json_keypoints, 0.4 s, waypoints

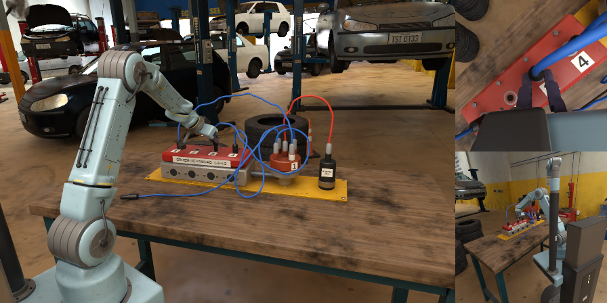R 660 134 168, 68 -12 -72, -18 -98 -1, 19. Base. Camera -201 -666 529, 72 61 -33, 63 -78 -5
{"arm": {"points": [578.0, 148.2, 254.8, 663.2, 153.0, 168.2, 656.0, 114.6, 167.8]}, "base": [0.0, 0.0, 0.000]}

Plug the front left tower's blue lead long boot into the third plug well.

{"arm": {"points": [578.0, 149.1, 252.7, 660.8, 143.8, 165.4, 657.1, 124.0, 165.4]}}
